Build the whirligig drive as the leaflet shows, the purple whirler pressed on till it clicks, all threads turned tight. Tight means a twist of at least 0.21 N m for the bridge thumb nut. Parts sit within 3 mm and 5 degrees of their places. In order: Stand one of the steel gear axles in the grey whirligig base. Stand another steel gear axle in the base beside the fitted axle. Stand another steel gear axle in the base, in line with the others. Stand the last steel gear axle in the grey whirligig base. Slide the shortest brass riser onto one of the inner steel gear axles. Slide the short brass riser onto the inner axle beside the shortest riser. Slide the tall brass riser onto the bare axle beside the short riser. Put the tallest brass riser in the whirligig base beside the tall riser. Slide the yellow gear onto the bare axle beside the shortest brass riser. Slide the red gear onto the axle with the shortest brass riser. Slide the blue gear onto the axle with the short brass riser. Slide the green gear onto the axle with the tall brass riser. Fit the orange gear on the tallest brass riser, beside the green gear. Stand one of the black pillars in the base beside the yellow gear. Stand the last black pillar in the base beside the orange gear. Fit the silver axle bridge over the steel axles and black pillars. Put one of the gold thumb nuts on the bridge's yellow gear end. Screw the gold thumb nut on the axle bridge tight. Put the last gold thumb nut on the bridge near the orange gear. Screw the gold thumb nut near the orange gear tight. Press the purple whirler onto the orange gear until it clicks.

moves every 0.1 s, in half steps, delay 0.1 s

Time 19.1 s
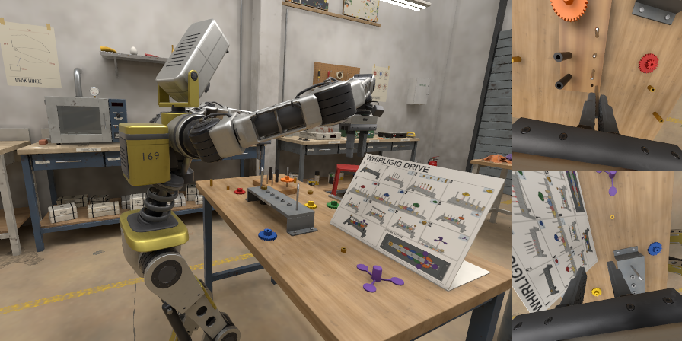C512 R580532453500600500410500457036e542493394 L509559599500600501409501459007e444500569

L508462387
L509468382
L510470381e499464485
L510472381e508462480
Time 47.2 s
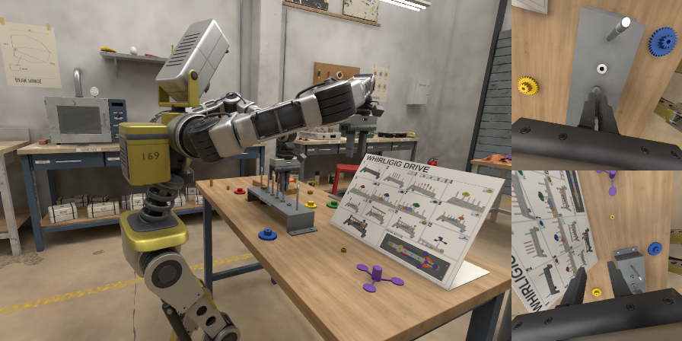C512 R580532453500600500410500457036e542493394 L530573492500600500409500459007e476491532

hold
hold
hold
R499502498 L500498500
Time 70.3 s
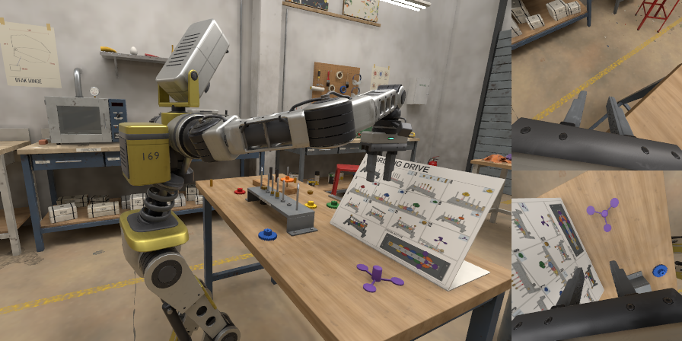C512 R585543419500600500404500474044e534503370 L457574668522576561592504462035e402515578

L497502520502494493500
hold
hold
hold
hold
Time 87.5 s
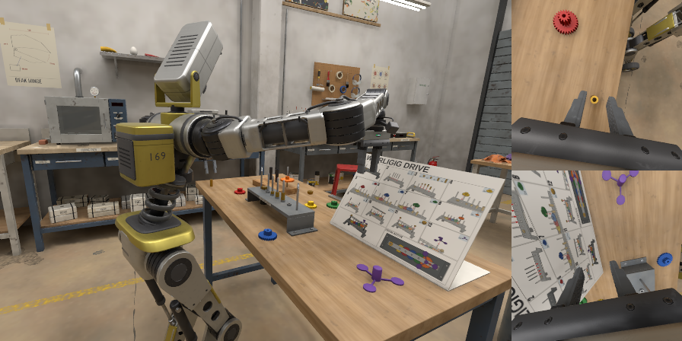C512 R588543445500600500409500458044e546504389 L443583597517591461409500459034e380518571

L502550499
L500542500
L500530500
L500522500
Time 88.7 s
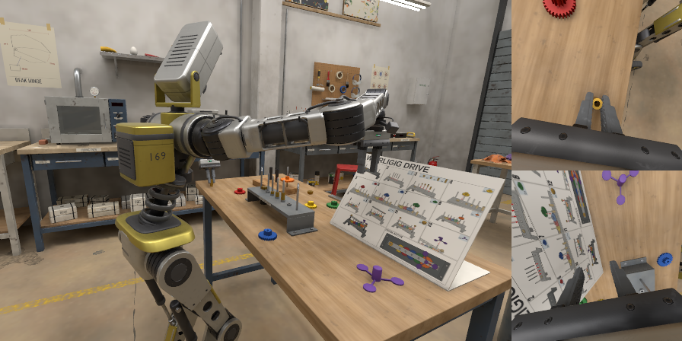C512 R588543445500600500409500458044e546504389 L443596596517591461409500459014e383523572

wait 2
L500480500
L501458497
L510430488
L525412470
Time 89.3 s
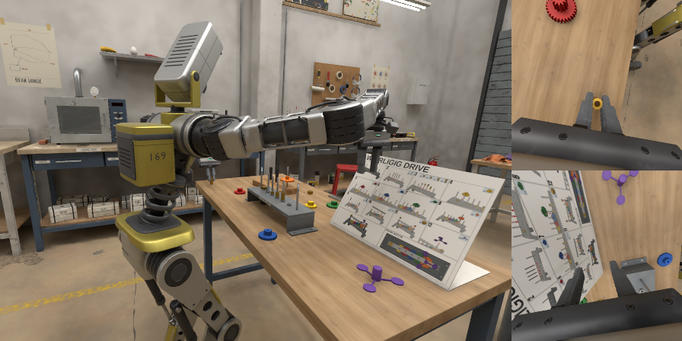C512 R588543445500600500409500458044e546504389 L443591596517591462409500459014e382521571

L545418443e491472499
Re501496502 L563434422e504474501
L575454407
L581468401
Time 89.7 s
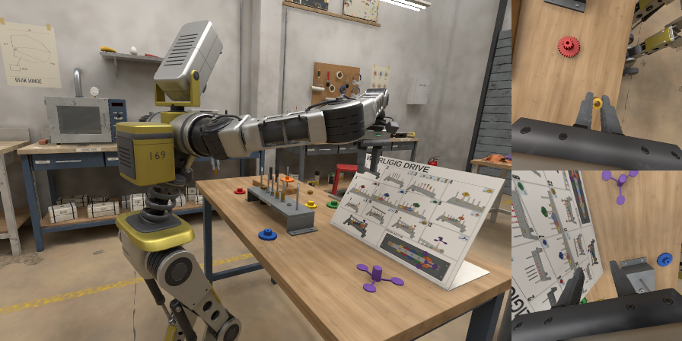C512 R588543445500600500409500458044e546503389 L452574585517591462409500459014e380515571

L583472400
L583472400
L581472401e561480510
L581474401e573478508
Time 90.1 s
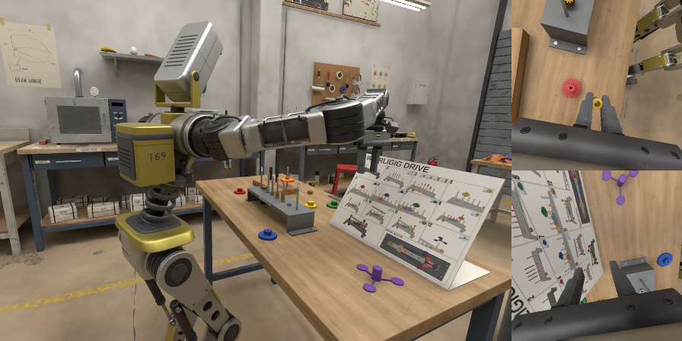C512 R588543445500600500409500458044e546503389 L470568563517591462409500459014e390514573

L581474401e584480504
L581474401e589480498
L583472400e597480491
L583472400e600480483
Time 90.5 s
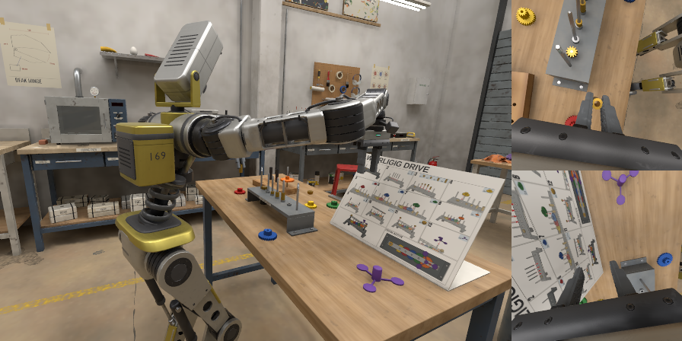C512 R588543445500600500409500458044e546503388 L488562541517591462409500459014e408509574

L581472401e601478474
L581474401e600474464
L581472401
L581472401
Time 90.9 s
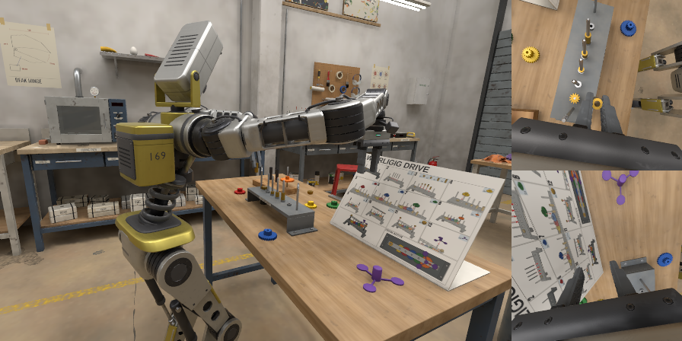C512 R588543445500600500409500458044e546503388 L506556518517591461409499459014e430503568

L581472401
L580476403
L574488410
L563502422
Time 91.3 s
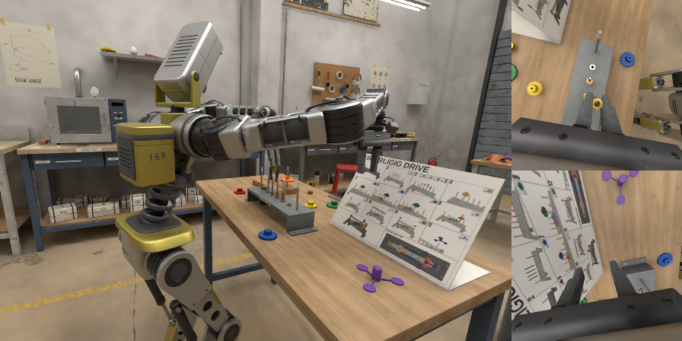C512 R588543445500600500409500458044e546503389 L521551499517591461409499459014e452500554

L541520453
L517530483
L504522499
hold
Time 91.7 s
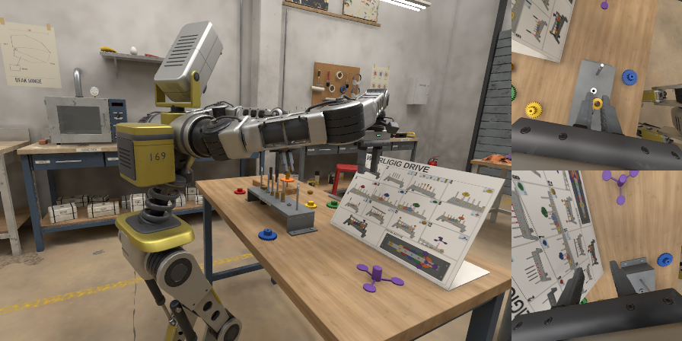C512 R588543445500600500409500458044e546503389 L533554485517591461409499459014e462502543

L499502503
hold
hold
hold
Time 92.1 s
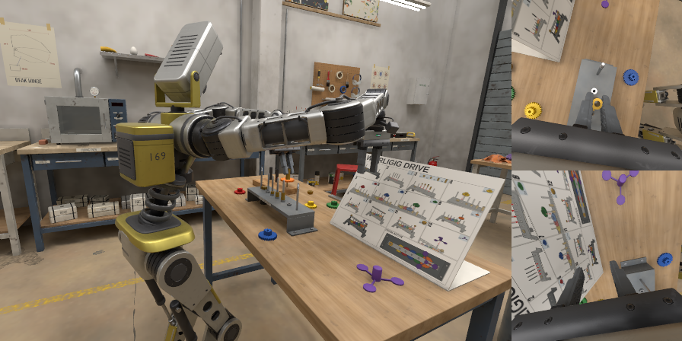C512 R588543445500600500409500458044e546503389 L533555485517591461409500459014e462503544

L501516496
L504532492
L504546488
L506554487
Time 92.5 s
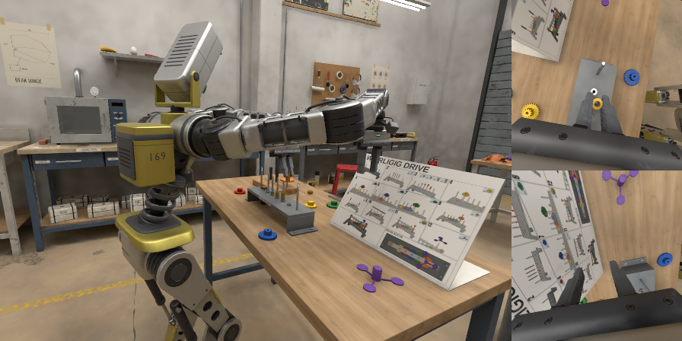C512 R588543445500600500409500458044e546503389 L533557484517591461409500459014e462505543

L505556485e511524490
L506554487e510518488
L505544492e507516491
L502534495e503518497
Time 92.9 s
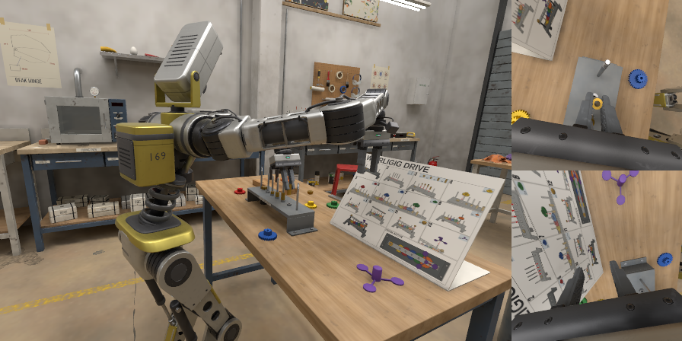C512 R588543445500600500409500458044e546503389 L534570481517591461409500459014e465510541

L501528497
L500522500
L500512500
hold
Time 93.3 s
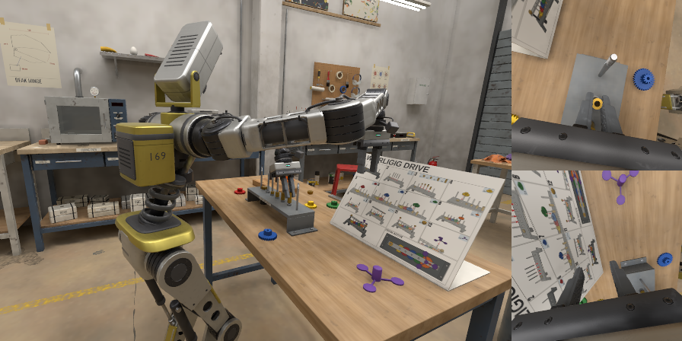C512 R588543445500600500409500458044e546503389 L535577481517591461409500459014e466513540

L500500500
hold
L500500500500500500512
hold
hold
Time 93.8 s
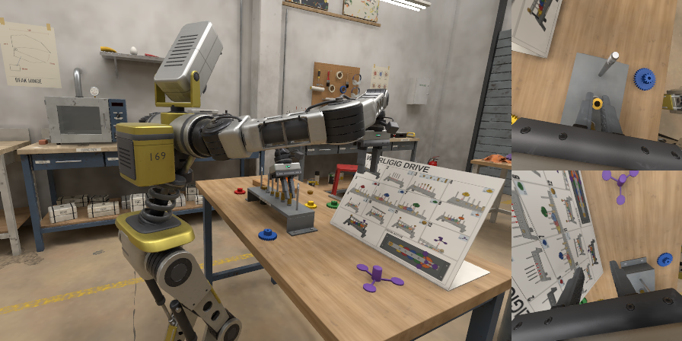C512 R588543445500600500409500458044e546503388 L535577481517591461409500459025e466514540

hold
L500498500
L500482500
R499500503 L498462501
R496506512 L496434506
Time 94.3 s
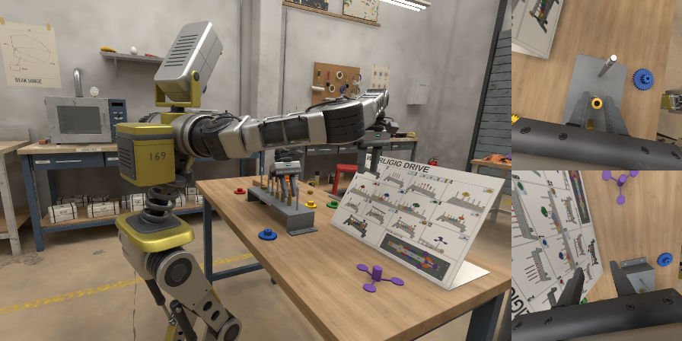C512 R588543445500600500409500458044e546503388 L535576481517591461409500459026e466513540

R491516529 L490414514
R484528550 L471416542505500502500
R479538571 L447434570510500505504
R474546588 L433466592512500504500
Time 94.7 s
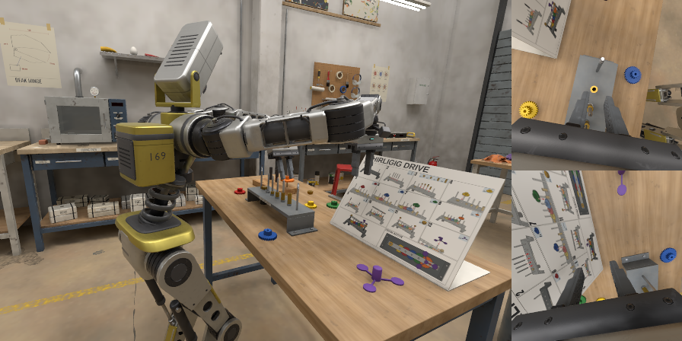C512 R585547453500600500409500458044e547503392 L530558487517592464409500459026e462504544

R470552598 L426494601513500506500
R468556601 L424510606513500508500
R470556600 L424514606513500508504e422490554
R470554600 L423514604513500508500e423488545
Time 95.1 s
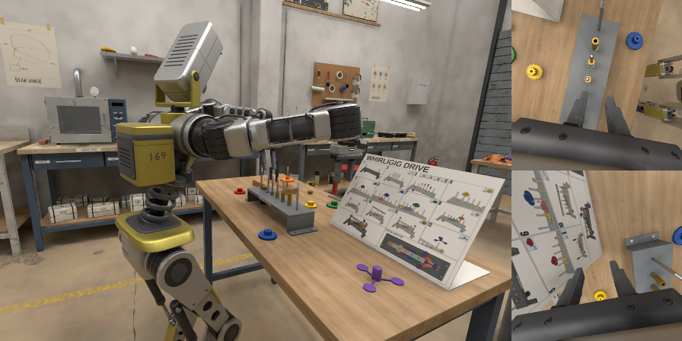C512 R579559475500600500409500458044e551504406 L514556509513595473409501458034e446499558

R470554600 L423514604513500508500
R470556600 L424514606513500506500
R470556600 L424512606513500506505
R470554600 L423512604513500508500
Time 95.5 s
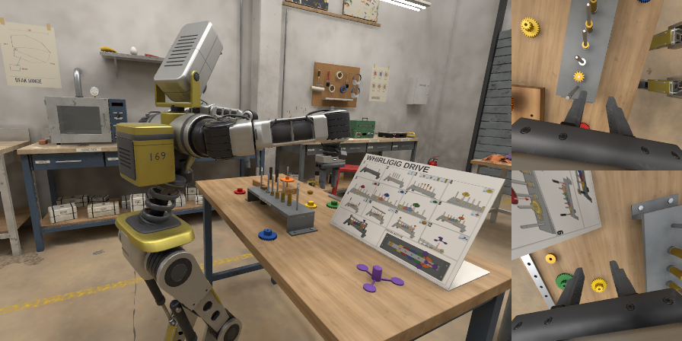C512 R572571497500600500409500458044e553507426 L497559532509598482409501458039e428498567

R470552598 L425512604513500508500e423502517
R472548589502502499500 L425512604513500508500e419500512
R476542575 L425510604513500506504
R484530555 L430510595513502506500
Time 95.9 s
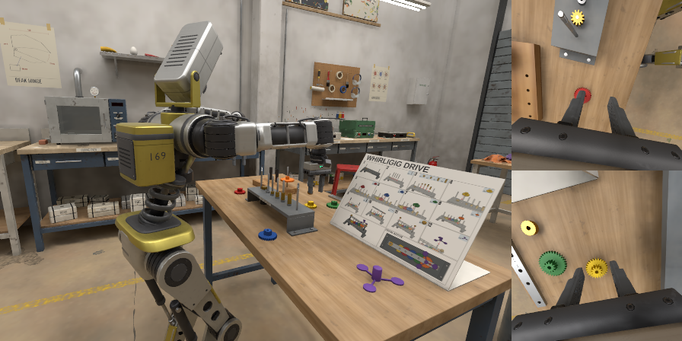C512 R567581515500600500409500458044e548514447 L483561553505599491409500458039e410499572

R489518536 L439508584511500507500
R497508516 L456506561508500505500
R499504504 L473504537505500502500
L487502517
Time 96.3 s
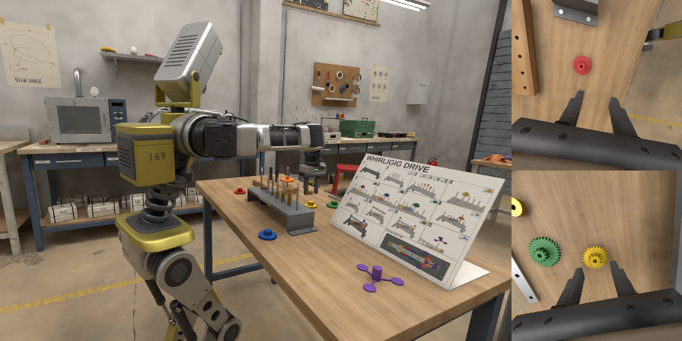C512 R564586524500600500409500459044e544518456 L469563571501600499409500459043e397502573

L496500506503500501500
L500500500
hold
hold
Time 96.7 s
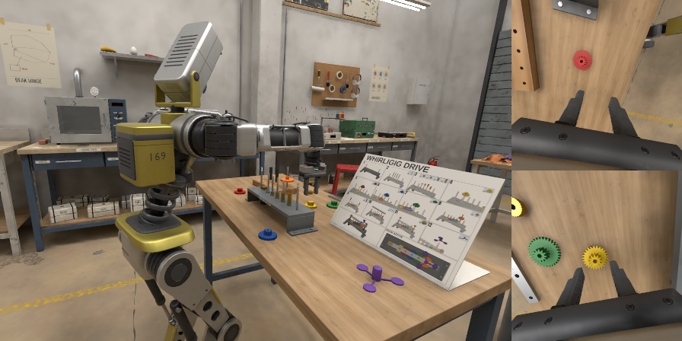C512 R564586524500600500409500459044e544518456 L468563573500600500409500459043e396502573

hold
R503516503
R504534505498500501500
R502544506
R501540504
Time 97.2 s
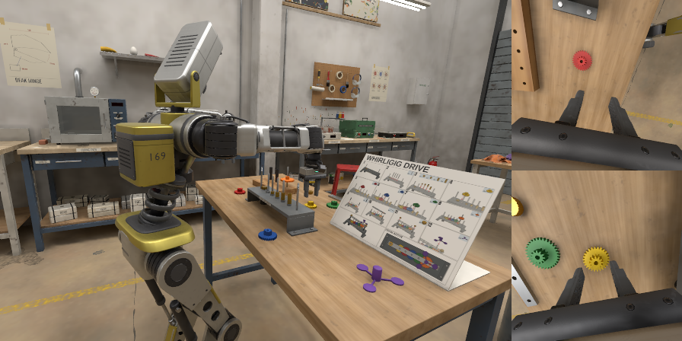C512 R565590524500600500409500459044e543520457 L468563573500600500409500459043e396502573

R500530500
R499520498
R500510500
hold
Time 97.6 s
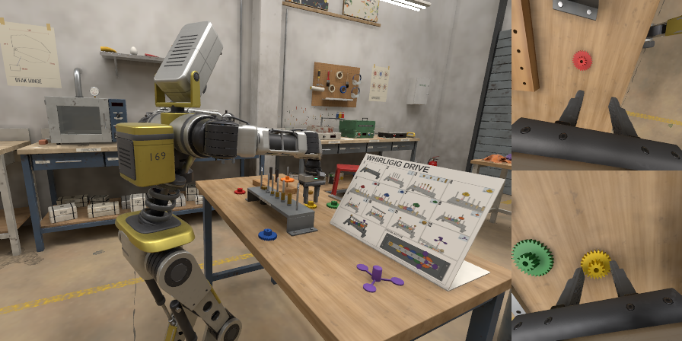C512 R565597525500600500409500459044e541524459 L468563573500600500409500459043e396502573

hold
R500500500500500500460
R500500500500500500460
R500500500500500500460
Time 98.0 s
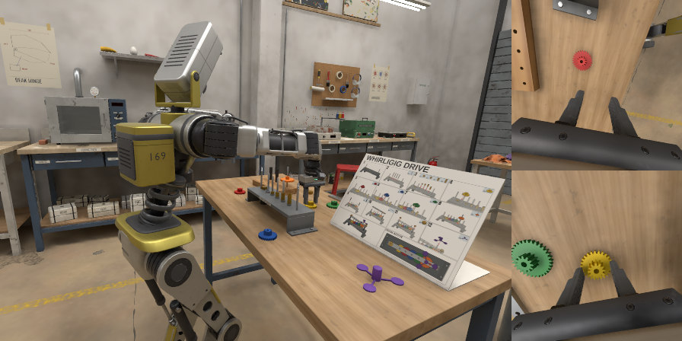C512 R565597525500600500409500459041e541524459 L468563573500600500409500459043e396502573

R500500500500500500490
R500500500500500500490
R500500500500500500490
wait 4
R500482500
R497460499
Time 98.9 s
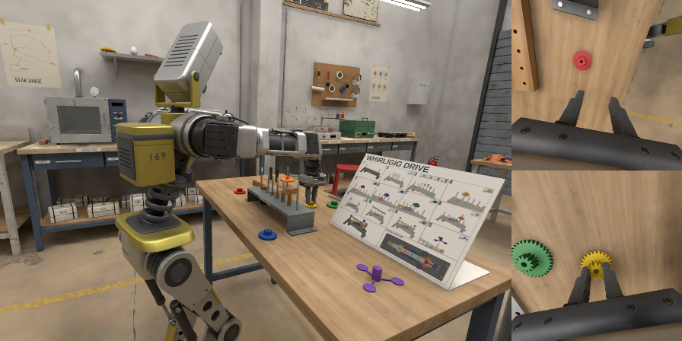C512 R565597525500600499409500459021e541524459 L468563573500600500409500459043e396502573

R489428498
R475408494
R454398489e516432467
R428400483e513430466
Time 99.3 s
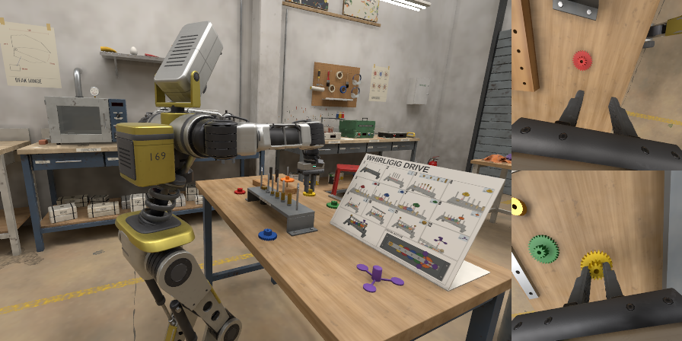C512 R561580524500600500409500459021e544516455 L468563573500600500409500459043e396502573

R410410479
R400420477
R396426476
R396430476
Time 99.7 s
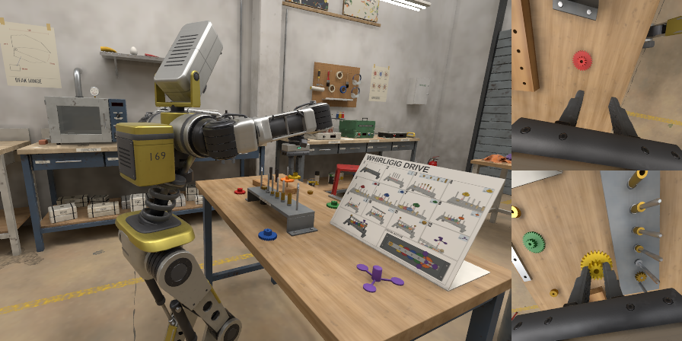C512 R541561519500600500409500459021e546502448 L468563573500600500409500459043e396502573

R400442477
R412460481
R443492489
R475520494
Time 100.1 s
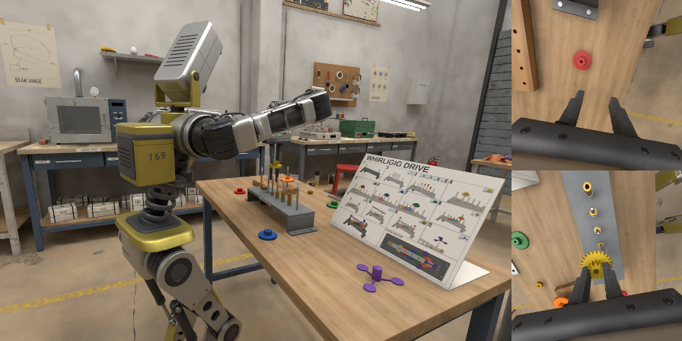C512 R521550515500600500409500459021e544494446 L468563573500600500409500459043e396502573

R493522498
hold
hold
hold
R493504517
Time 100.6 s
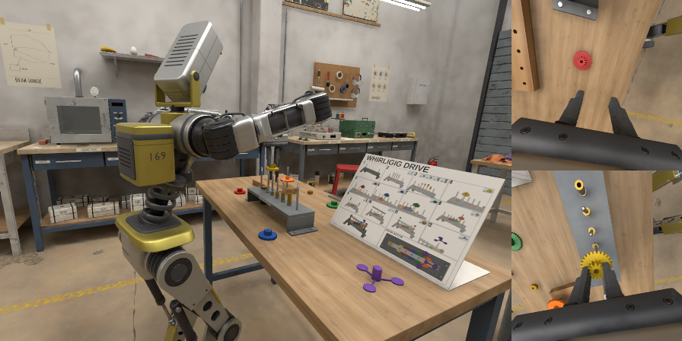C512 R519553514500600500409500459021e545495447 L468563573500600500409500459043e396502573

R487508530500498500500e484496531
R484514533
R488518526
R495522515
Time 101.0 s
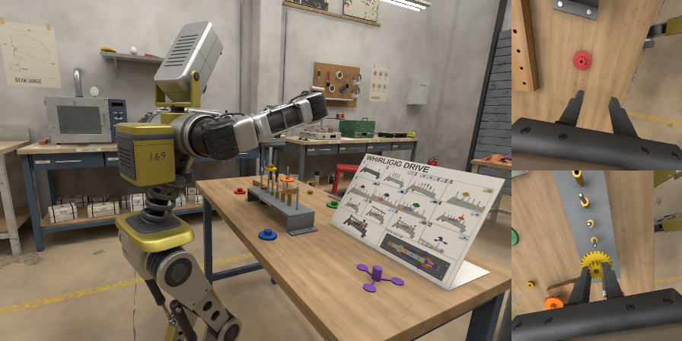C512 R517555519500600499409500458021e542495452 L468563573500600500409500459043e396502573

R498522505
R500520500
R500518500
R500510500
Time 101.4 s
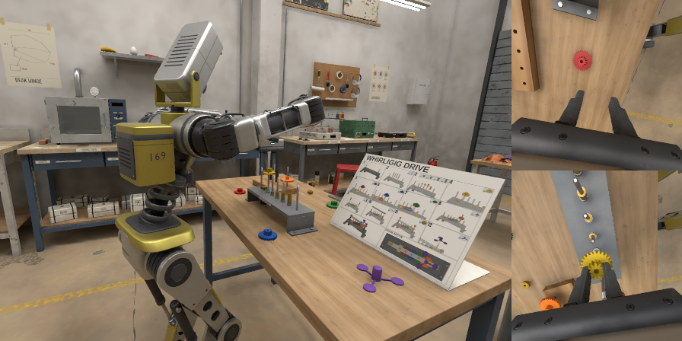C512 R516560521500600500409500458021e542498454 L468563573500600500409500459043e396502573

hold
hold
hold
R500512500
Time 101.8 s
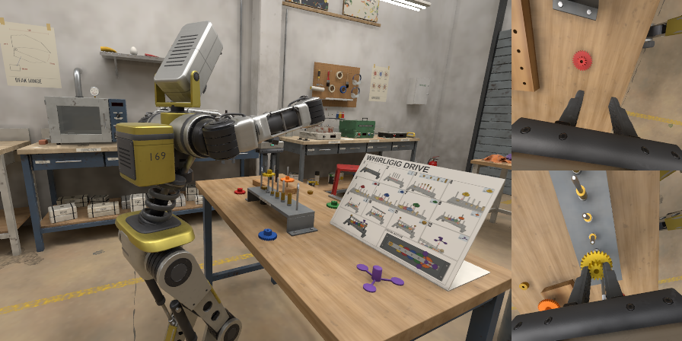C512 R516561521500600500409500458021e542498454 L468563573500600500409500459043e396502573

R500528500
R500546500
R500556500
R500554500
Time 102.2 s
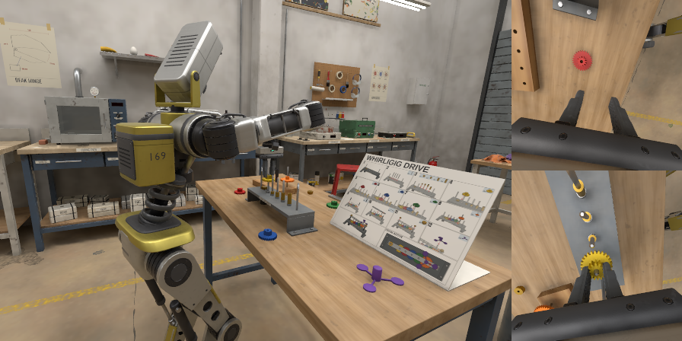C512 R516568521500600499409500458021e542501455 L468563573500600500409500459043e396502573

R500546500
R499536498
R500524500
R500512500
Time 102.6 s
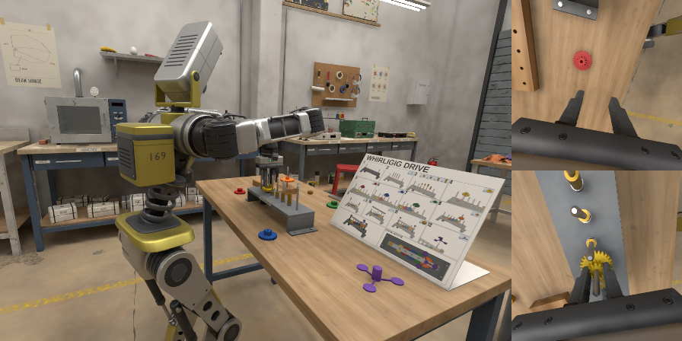C512 R516578521500600500409500458021e543506456 L468563573500600500409500459043e396502573

hold
hold
R500500500500500500512
hold
hold
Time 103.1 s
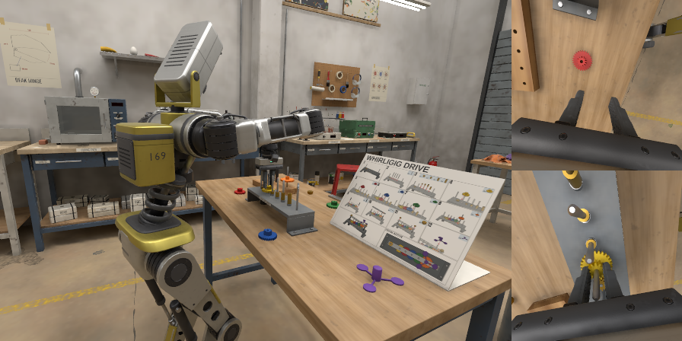C512 R516579521500600500409500458021e543507456 L468563573500600500409500459043e396502573

hold
R500490500 L508504497
R500474500 L521512494
R500450500 L539530490
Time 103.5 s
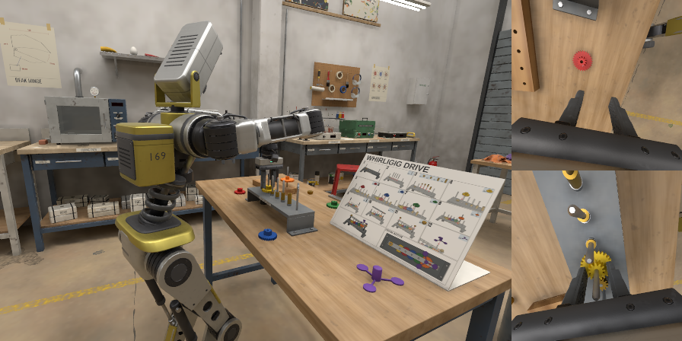C512 R516578521500600500409500458033e543507456 L468563573500600500409500459043e397502573

R502422499 L555550487e558506502
R514404491 L557568486
R532396478 L545580488
R556412461500488500503 L527576492
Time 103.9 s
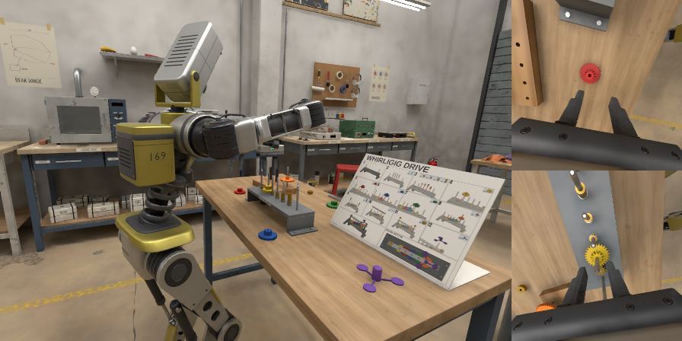C512 R517565521500600500409500458033e543499453 L478571570500600500409500459043e408504573

R580440444500470500500 L512556498
R594466432500460500500e528496418 L504532499
R600480430500462500500e523502417 L502512499
R600488430498466501500 L500502500
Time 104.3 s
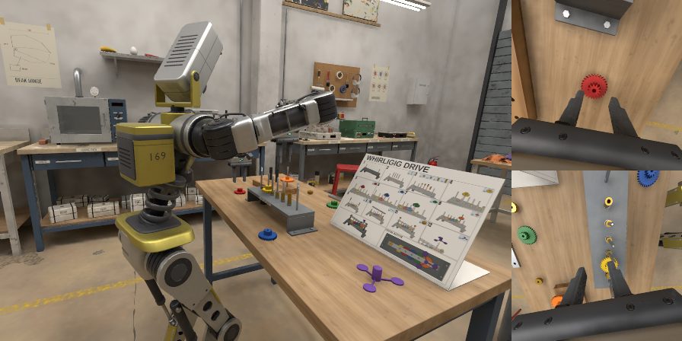C512 R533548509500600500419500442036e548495438 L483586569500600500409500459043e414510573

R602490429498466501500
R602490429499466498504
R601488427499466498500
R596488431500468500500
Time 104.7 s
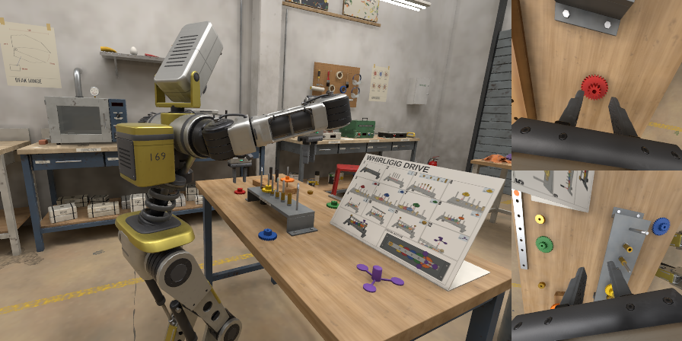C512 R556545493500600500436500423039e551498422 L483586569500600500409500459043e414510573

R588490438500472500500e501506461
R570492451499476498500e499500475
R548494468499484498500e499498485
R527498482499492498503
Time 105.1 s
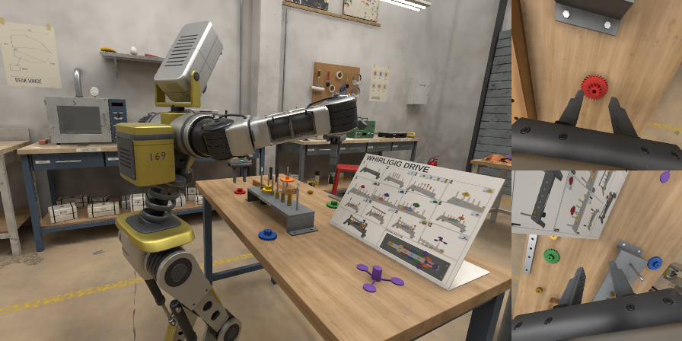C512 R573543481499600500452500412040e551500412 L483586569500600500409500459043e414510573

hold
R502500499
hold
hold
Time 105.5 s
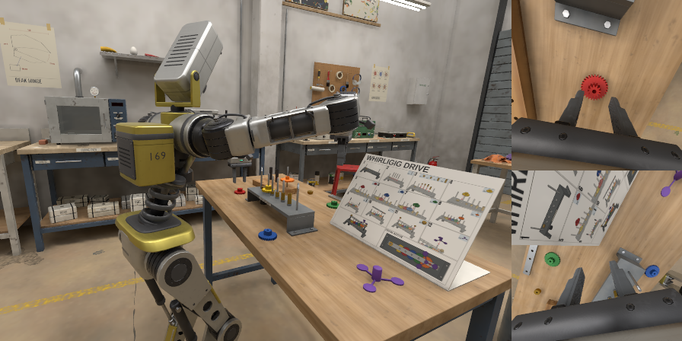C512 R578543477500600500457500410043e551500411 L483586569500600500409500459043e414510573

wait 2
L503510503
L504522505
R500500500 L504536505
L503542503
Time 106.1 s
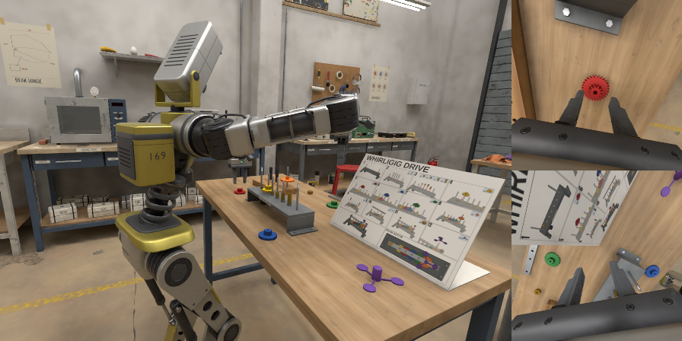C512 R578543477500600500457500410043e551500411 L483589570500600500409500459043e415511573

L501534502
L500522500
L502514499
L500514500
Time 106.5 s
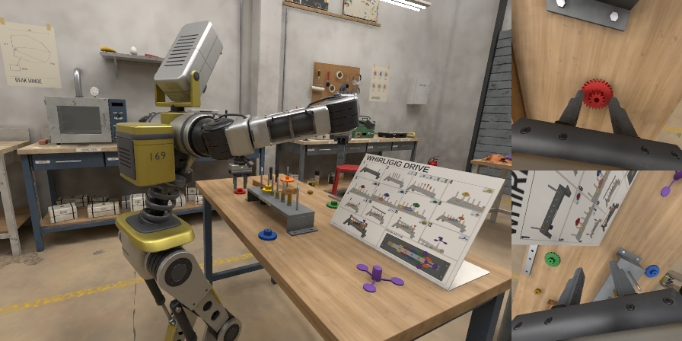C512 R578542477500600500457500410043e551500411 L483596570500600500409500459043e416514573

hold
L500502500
L502498499499500498460
L500500500500500500460
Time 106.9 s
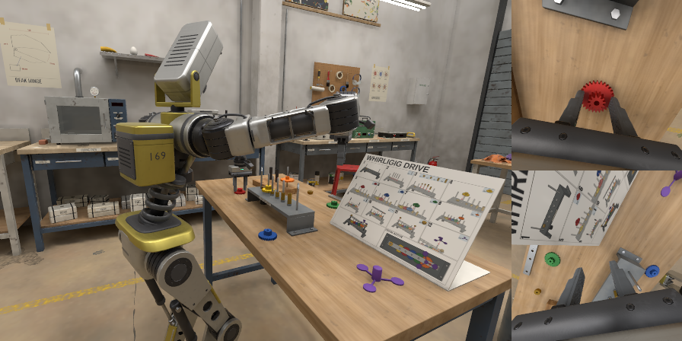C512 R578542477500600500457500410043e551500411 L483598570500600500409500459043e417515573

L500500500498500501478
hold
L500500500500500500500
hold
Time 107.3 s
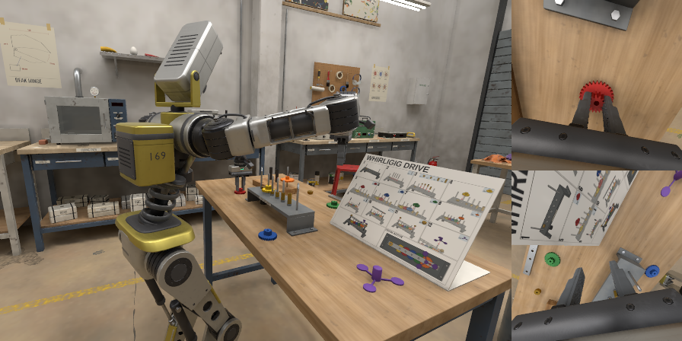C512 R578542477500600500457500410043e551500411 L484598570500600499409500459020e417515573

hold
L500482500
L500460500
L500430500e489462500
